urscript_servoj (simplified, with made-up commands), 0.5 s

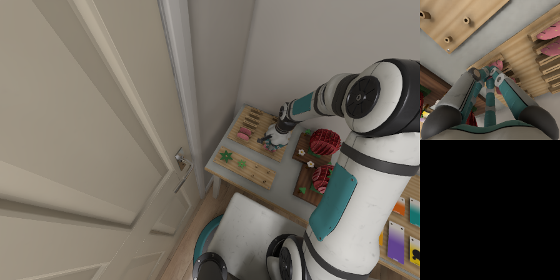R joints -19 31 117 1 32 19, 496 156 73, -1 0 -100, 100 0 -1, 10, tips 0 -9 149, 9 -2 152, 8 13 147, -8 13 147, -10 -3 151. Torso joints 710. Base. Camera 1 220 831, 44 24 -87, 48 -88 0
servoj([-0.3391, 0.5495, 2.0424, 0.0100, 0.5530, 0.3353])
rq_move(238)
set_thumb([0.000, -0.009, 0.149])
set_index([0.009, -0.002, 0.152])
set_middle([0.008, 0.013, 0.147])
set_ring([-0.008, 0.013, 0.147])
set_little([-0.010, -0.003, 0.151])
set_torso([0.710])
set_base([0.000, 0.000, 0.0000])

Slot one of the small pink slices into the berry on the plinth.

servoj([-0.3011, 0.4498, 2.0274, 0.0082, 0.6671, 0.5727])
rq_move(255)
set_thumb([0.000, -0.005, 0.145])
set_index([0.003, -0.001, 0.144])
set_middle([0.004, 0.006, 0.145])
set_ring([-0.005, 0.006, 0.144])
set_little([-0.004, -0.001, 0.144])
